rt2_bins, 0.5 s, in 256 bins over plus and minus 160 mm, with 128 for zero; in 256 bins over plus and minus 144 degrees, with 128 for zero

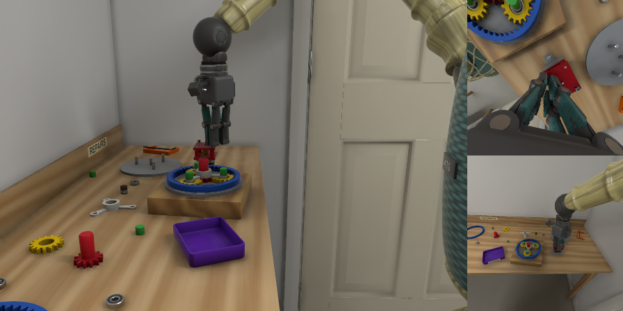R 637 -263 96, -2 -4 -100, 78 -62 1, 6. Camera 392 642 295, 21 -94 -25, -98 -22 0

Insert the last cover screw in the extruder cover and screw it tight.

0 125 140 128 128 128 72 255
